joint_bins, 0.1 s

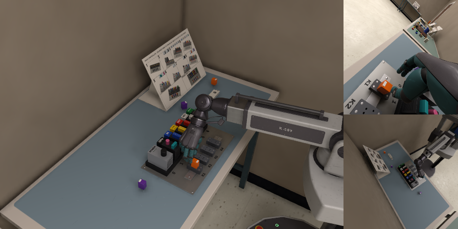R joints 11 86 48 40 -83 -89, 585 22 102, 1 4 -100, 27 96 4, 37, tips 15 22 122, 23 73 123, 7 74 123, -8 31 76, -18 31 68. Torso joints 698. Base. Camera 448 968 1142, 18 -74 -65, -97 -24 1

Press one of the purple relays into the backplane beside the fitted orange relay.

121 131 141 126 129 135 101 128 128 128 128 128 128 128 128 128 128 128 129 127 129 129 128 128 128 128
